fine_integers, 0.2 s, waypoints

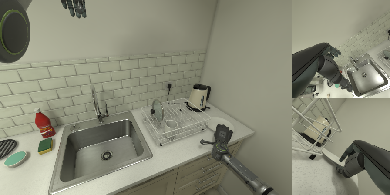R 566 -765 196, 44 -62 -64, 37 -53 76, 6, tips 18 40 147, 18 75 149, 8 52 89, -12 48 79, -26 47 71. L 709 -23 894, 0 0 -100, -100 0 0, 114, tips 18 13 147, 25 -124 148, 5 -124 149, -15 -125 145, -33 -123 122. Camera 139 -37 842, 81 -33 -48, -37 -93 0
56582,-76518,19580,21863,6889,3274,578,1836,3970,14692,1813,7456,14914,770,5200,8863,-1161,4782,7900,-2555,4679,7101,70932,-2255,89382,22207,-22218,-43,11420,1790,1259,14701,2510,-12408,14843,478,-12448,14911,-1494,-12512,14472,-3334,-12299,12237

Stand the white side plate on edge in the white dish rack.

57070,-77243,19415,21862,6887,3263,1005,1736,3545,14799,1784,7481,14912,684,5195,8820,-1163,4782,7910,-2533,4690,7100,70957,-2316,89391,22203,-22225,-56,11420,1790,1258,14702,2510,-12407,14843,477,-12448,14911,-1494,-12512,14472,-3334,-12298,12237
